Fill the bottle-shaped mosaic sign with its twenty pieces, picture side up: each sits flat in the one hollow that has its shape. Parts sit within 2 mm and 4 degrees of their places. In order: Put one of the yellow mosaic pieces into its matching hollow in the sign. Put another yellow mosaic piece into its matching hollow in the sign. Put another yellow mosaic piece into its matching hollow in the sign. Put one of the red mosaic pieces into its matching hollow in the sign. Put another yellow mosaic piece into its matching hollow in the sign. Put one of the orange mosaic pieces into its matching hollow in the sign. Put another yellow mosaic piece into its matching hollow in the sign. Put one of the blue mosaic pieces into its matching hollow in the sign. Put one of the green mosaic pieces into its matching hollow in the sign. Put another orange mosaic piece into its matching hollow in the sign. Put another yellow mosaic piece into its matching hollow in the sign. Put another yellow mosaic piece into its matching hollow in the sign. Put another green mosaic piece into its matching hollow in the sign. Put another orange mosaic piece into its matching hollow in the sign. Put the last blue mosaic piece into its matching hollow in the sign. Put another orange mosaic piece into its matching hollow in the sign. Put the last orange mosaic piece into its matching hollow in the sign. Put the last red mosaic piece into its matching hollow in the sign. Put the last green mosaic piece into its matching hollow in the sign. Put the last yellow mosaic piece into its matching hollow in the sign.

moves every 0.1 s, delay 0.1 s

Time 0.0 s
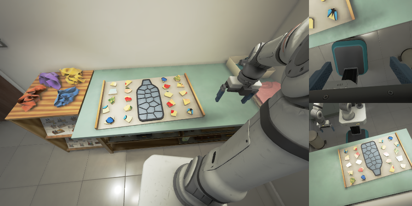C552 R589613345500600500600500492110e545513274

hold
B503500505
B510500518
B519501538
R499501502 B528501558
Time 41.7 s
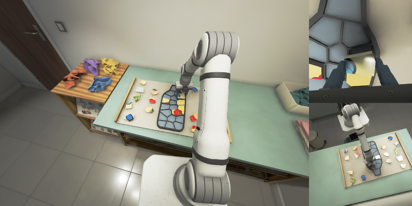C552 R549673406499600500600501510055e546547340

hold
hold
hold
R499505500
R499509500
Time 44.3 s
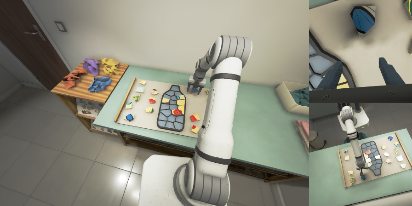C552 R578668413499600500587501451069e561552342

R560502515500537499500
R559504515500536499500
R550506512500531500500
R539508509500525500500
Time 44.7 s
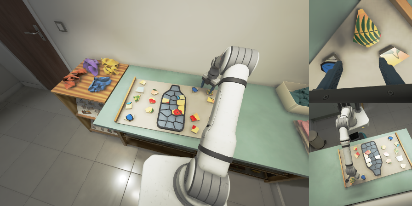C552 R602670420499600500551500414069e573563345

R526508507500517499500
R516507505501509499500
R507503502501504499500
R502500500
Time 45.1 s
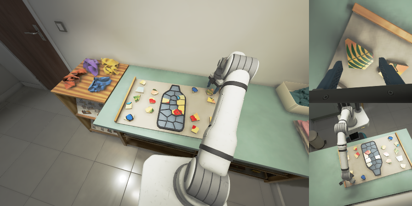C552 R611673422500600500534500406069e578569347

R499500500500500500500
hold
R500501500
R500506500
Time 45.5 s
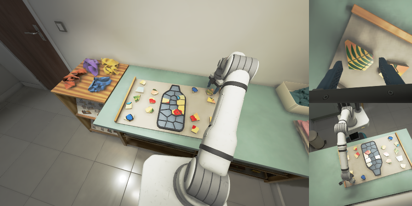C552 R610673422500600500534500406069e578569347

R500512500
R499514500
R499512500
R500510500
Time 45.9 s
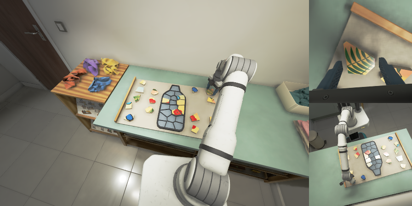C552 R610679422500600500534500406069e578572348

R500507500
R500504500
R500502499
hold
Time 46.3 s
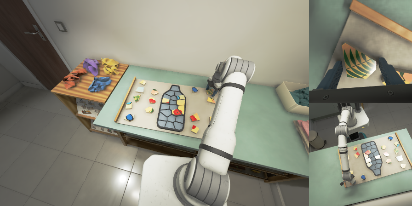C552 R610681422500600500534500406069e579573349

R500500500
R500500500500499500471
R500500500
R500500500500500500500
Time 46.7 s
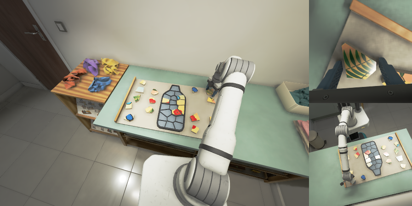C552 R610681422500600500535500406061e579574349

hold
hold
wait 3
R500492500
R499484499
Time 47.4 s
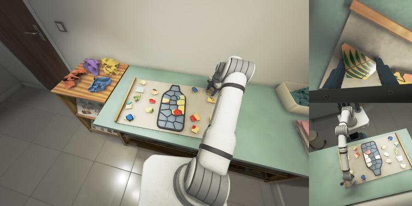C552 R610681422500600500535500406056e578573349

R495478497500497500500
R490478494500493500500
R480482489500487500500
R470487483500480500500
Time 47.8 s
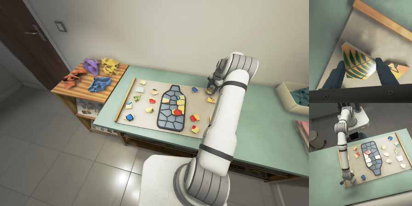C552 R607672420500600500542500409056e575564345

R458491478500473500500
R450494473499468500500
R446497471499466500500
R446499471500465501500
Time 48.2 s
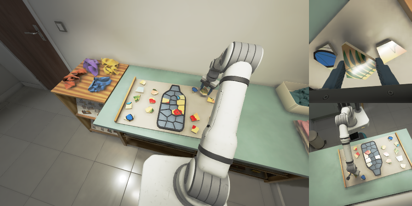C552 R588669410500600500576500435056e564550340

R446499471500465501500
R446499471499465500500
R446500471499465500500
R447500471500465500500
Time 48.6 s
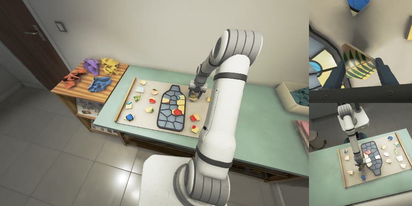C552 R565669397500600500598500482056e552541334

R447499471500465501500
R446499471500465501500
R446501471500465500500
R448503472499466500500
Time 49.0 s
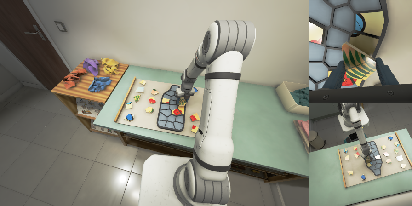C552 R542669384500600500594500535056e540534328

R455505476499471501500
R465507481500478501500
R477507487500485501500
R486506492500491500500
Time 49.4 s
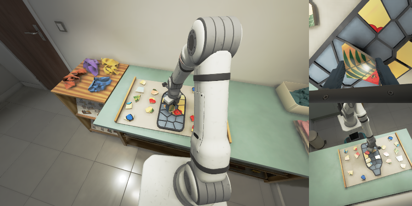C552 R524671374500600500573500569056e531533326

R494504497500496500500
hold
hold
hold
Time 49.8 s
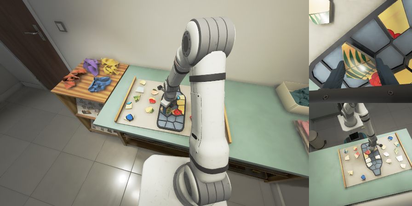C552 R522673373500600500568500573056e530534326

R500504500
R500508500
R500510500
R500509500500499500500
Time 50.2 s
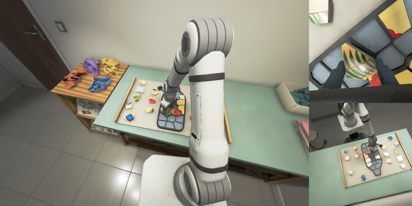C552 R522675373500600500569500573056e530536328

R500506500
R500504500
R500502500
R500501500500500500514
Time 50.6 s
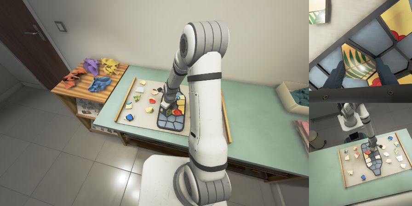C552 R522678373500600500568500573056e530537330

R500501500500500500505
hold
hold
hold
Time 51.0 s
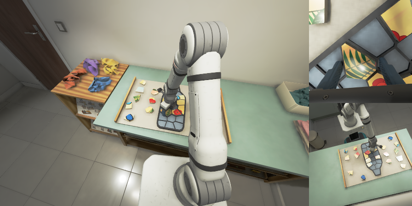C552 R522678373500600500568500573066e530537330

hold
hold
hold
R500493500
R499486500
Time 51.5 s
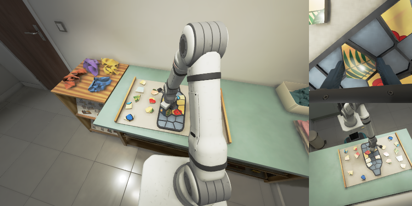C552 R522677373500600500568500573061e530536329

R495482500500499500500
R490483502500496500509
R480486505500492500500
R469490508500488500500
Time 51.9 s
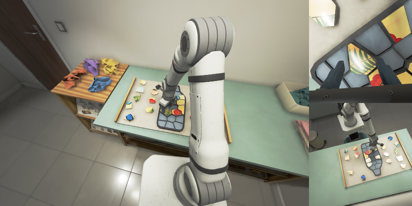C552 R517670374500600500563500577066e528533325

R457493510500484500500
R449496512500481500500
R445498513500479500500
R445499513500479500500
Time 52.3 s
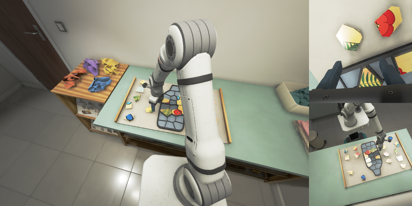C552 R496668379500600500540500592070e517536326

R445499513500479501500
R445500513500479501500
R445502513500479501500
R447504512500480500500
